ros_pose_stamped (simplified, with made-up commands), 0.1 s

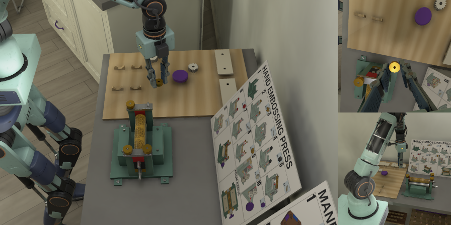R 528 -71 173, 0 0 -100, 89 45 0, 25. Base. Camera 575 -966 1046, -1 65 -76, 100 -2 -3
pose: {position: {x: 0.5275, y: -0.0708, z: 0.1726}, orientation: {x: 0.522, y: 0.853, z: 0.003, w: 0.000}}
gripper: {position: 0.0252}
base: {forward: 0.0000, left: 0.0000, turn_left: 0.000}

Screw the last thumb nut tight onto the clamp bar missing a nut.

pose: {position: {x: 0.5088, y: -0.1125, z: 0.1845}, orientation: {x: 0.387, y: 0.922, z: 0.001, w: 0.000}}
gripper: {position: 0.0136}
base: {forward: 0.0000, left: 0.0002, turn_left: 0.000}
